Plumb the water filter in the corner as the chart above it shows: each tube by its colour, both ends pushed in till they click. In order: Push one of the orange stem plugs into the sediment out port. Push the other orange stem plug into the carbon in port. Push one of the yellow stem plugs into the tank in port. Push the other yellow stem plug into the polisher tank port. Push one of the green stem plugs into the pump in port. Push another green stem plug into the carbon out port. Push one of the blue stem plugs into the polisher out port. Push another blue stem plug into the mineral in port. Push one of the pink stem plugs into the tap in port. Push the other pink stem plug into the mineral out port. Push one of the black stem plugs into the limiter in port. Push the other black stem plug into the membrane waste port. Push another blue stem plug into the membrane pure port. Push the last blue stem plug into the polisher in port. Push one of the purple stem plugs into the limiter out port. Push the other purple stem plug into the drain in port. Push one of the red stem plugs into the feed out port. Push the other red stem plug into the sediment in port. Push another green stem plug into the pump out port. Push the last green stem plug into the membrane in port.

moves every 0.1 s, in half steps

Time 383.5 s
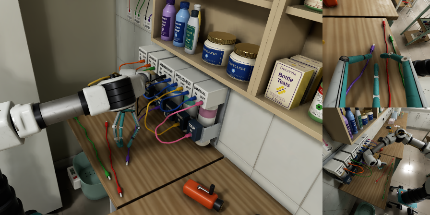C533 R470686457500578437401510512031t500478700i519510700m481511700e469599418

hold
R497498501
hold
hold
R510498483500506500500
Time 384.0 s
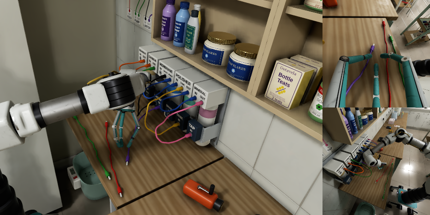C533 R470686457500578437401510512031t500478700i519510700m481511700e469598419

R523498467500512500500
R533498454500512500500
R534498453500510500500
R523496465
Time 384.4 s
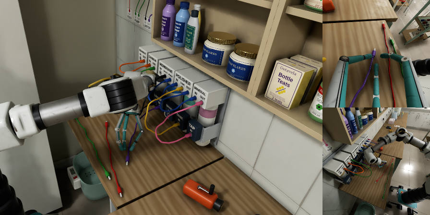C533 R474686452497578437402510517031t500478700i519510700m481511700e471598413

R513496477
hold
hold
R499498497
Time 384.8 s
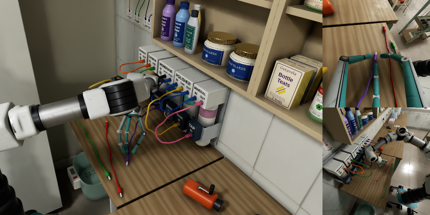C533 R476685449496578437402510518031t500478700i519510700m481511700e472598410

hold
R498498499
hold
hold
R494512494t500502499i497499499m502499499
